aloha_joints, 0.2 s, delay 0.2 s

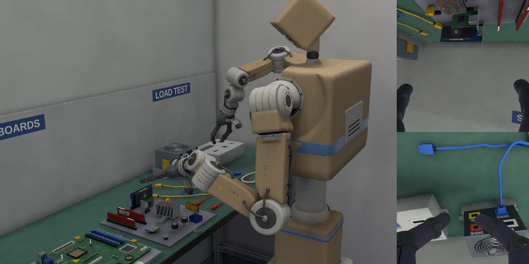R joints 104 27 -117 91 -64 -11 78, 517 -262 172, 38 -9 -92, 25 97 1, 31, tips 0 -24 147, 0 23 146. L joints -12 12 12 132 -41 -40 -48, 433 243 194, 88 -29 -37, 27 96 -12, 126, tips 0 75 146, 0 -74 147. Torso joints 578. Base. Camera -450 1323 689, 54 -80 -25, -83 -56 -2
[-0.217, 0.218, 0.202, 2.306, -0.723, -0.702, -0.839, 1.00, 0.000, 0.075, 0.146, 0.000, -0.074, 0.147, 1.812, 0.470, -2.038, 1.591, -1.111, -0.192, 1.368, 0.24, 0.000, -0.024, 0.147, 0.000, 0.023, 0.146, 0.578, 0.000, 0.000, 0.000]

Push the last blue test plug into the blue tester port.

[-0.217, 0.217, 0.202, 2.307, -0.723, -0.702, -0.839, 1.00, 0.000, 0.075, 0.146, 0.000, -0.074, 0.147, 1.782, 0.562, -2.024, 1.746, -1.060, -0.373, 1.523, 0.24, 0.000, -0.024, 0.147, 0.000, 0.023, 0.146, 0.578, 0.000, 0.000, 0.000]
